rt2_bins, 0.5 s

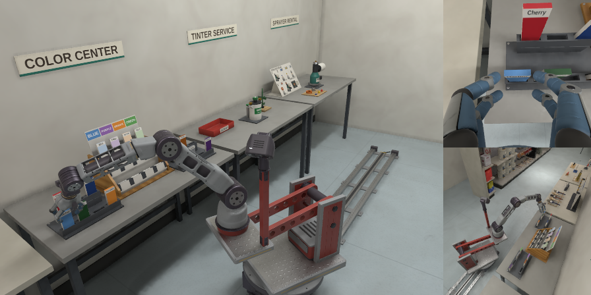R 1034 -119 120, 25 -50 -83, -89 -45 0, 54, tips 19 -35 147, 18 35 147, -18 35 147, -18 -35 146. Base. Camera 873 1214 903, -36 -84 -41, -91 42 -6

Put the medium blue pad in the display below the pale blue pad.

0 131 123 114 128 128 128 146 128 128 128 128 128 128 128 128 128 128 128 128 128 128 128
